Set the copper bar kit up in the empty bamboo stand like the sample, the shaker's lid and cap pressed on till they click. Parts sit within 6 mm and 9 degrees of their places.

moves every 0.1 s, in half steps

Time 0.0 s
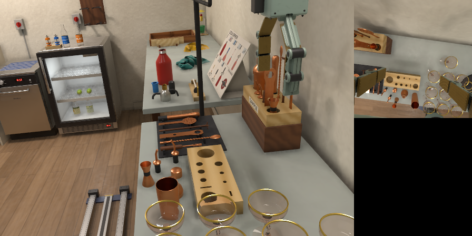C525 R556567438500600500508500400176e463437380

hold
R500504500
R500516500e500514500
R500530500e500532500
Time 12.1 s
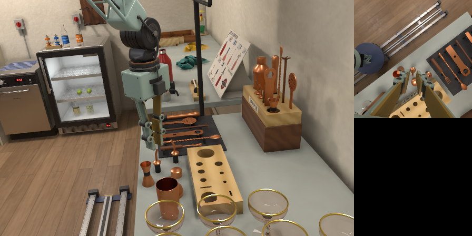C525 R471622472500600500564500577023e424457400

R500542500500496500500
R500544500
R500542500
R500534500
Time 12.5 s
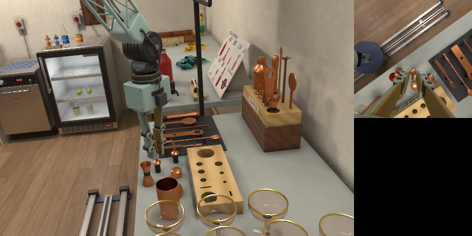C525 R471632472500600500563500578023e427461405

R500520500
R500508500
hold
hold
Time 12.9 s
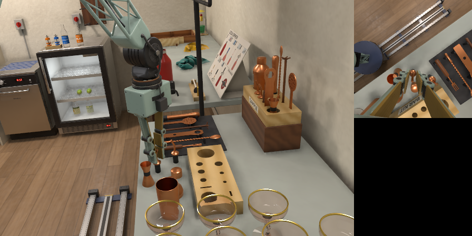C525 R471635472500600500563500578023e428462406

R500500500
hold
hold
R500500500500500500477
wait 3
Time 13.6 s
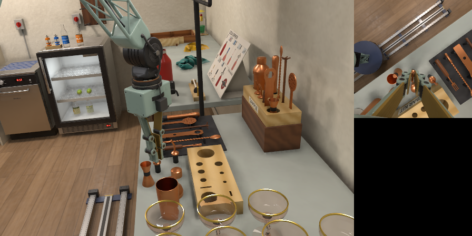C525 R471635472500600500563500578006e428462406

hold
hold
R500494500
R500482500
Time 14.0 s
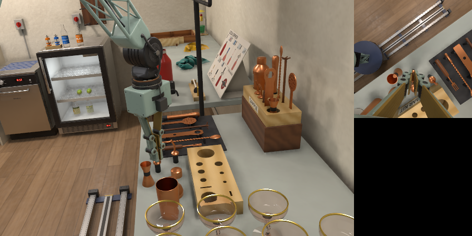C525 R471634472500600500563500578005e428462406

R505470497500512500500
R516464495500534500500
R530466493500558500500
R539472490500574500500
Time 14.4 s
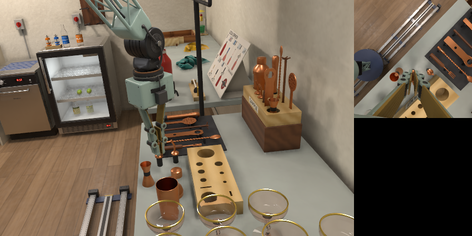C525 R475627471500600501580499560005e427459402

R544478489500582500500
R546480488498588499500
R546482488498590499500
R546484488500590500500
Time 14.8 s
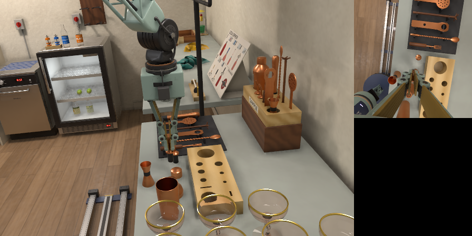C525 R484623468499600500600501499005e431459399

R546484488501590498500
R546484488500588500500
R546486488498586499500
R546490490498584499500
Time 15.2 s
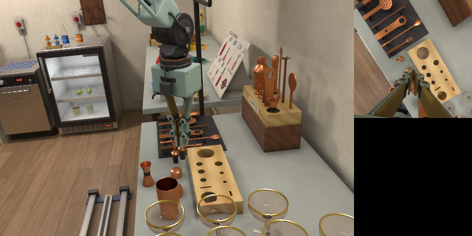C525 R494619466499600501577501437005e435460397

R542492489499582497500
R542494489499580497500
R537496491501570498500
R528506492499554497500
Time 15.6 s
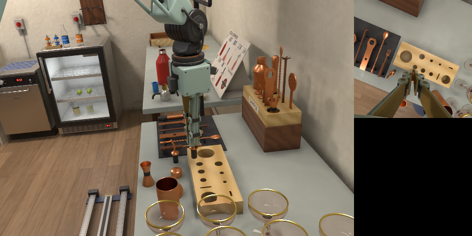C525 R503618463500600501529501404005e439461396

R518512496499538497500
R509516499499520497500
R502514501500506500500
R500510500
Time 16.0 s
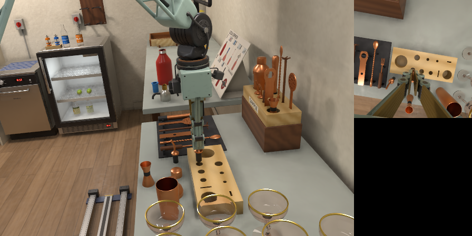C525 R506621463500600500511500401005e441462397

hold
hold
R499504502
R501510503
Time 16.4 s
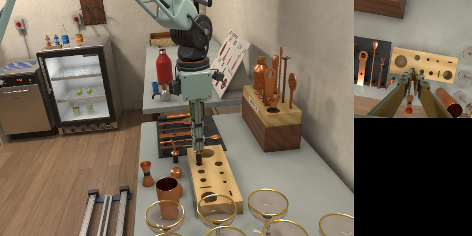C525 R506622463500600500511500401005e442463397

R502516501
R500518500
R500524500
R498530499501500498500
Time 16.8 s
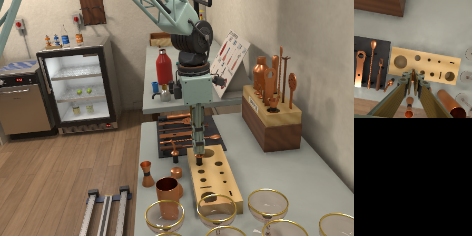C525 R506626463500600500511500401005e443464399

R500532500
R500528500
R500520500
R500512500
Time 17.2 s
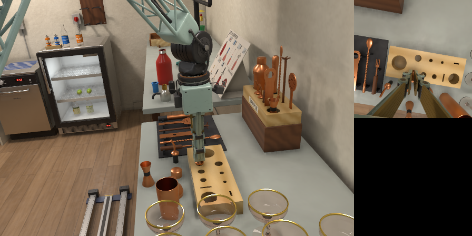C525 R506632463501600500511500401005e445466401

hold
hold
hold
R500500500500500500518
hold
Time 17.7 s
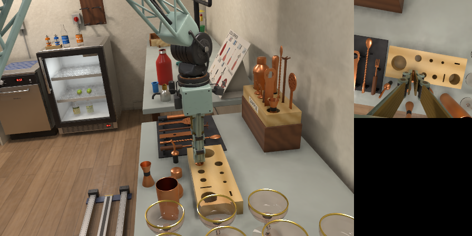C525 R506632463501600500511500401005e445467401

hold
hold
hold
hold
R500498500
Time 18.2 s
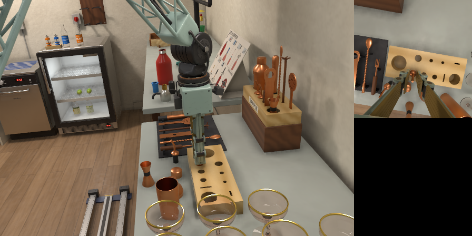C525 R506632463501600500511500401024e445467401

R500486500
R500472500
R498450499
R494436504
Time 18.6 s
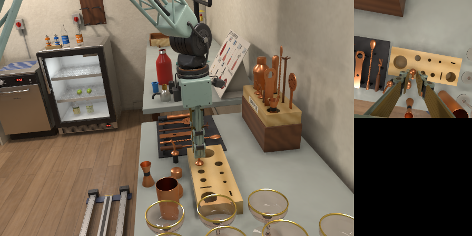C525 R506624463501600500511500401024e443464399

R476442522
R458462543
R441486565497502501500
R433504575
